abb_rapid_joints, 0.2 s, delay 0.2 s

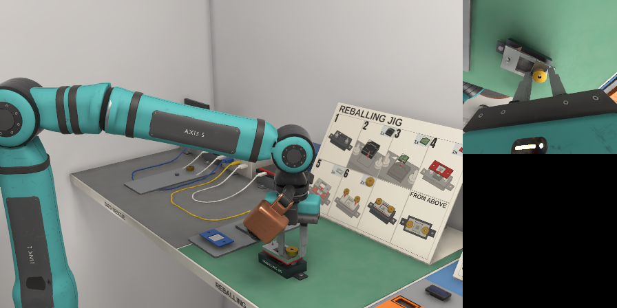R joints 60 -7 112 0 75 104, 320 -446 55, 0 0 -100, 28 -96 0, 33. Camera -670 -911 632, 81 50 -31, 51 -86 -4
MoveAbsJ [60.0,-7.0,111.5,0.3,75.5,103.7], vmax, fine, tool0;
g_MoveTo 33.3;

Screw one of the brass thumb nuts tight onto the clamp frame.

MoveAbsJ [59.9,-7.1,111.6,0.2,75.4,48.1], vmax, fine, tool0;
